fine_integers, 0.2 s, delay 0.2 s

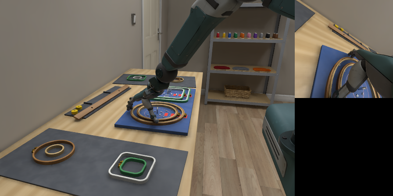R 394 578 21, 0 0 -100, 52 85 1, 96, tips 15 -37 106, 21 130 107, 4 132 107. Base. Camera -386 319 400, 90 27 -34, 29 -96 0
39357,57783,2078,8463,30235,75,9600,1523,-3696,10552,2116,12967,10699,413,13157,10696,0,0,0

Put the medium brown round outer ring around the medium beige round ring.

39363,57754,3272,8482,30233,106,9600,1526,-3542,10652,2105,12996,10734,414,12864,10920,3,0,-4
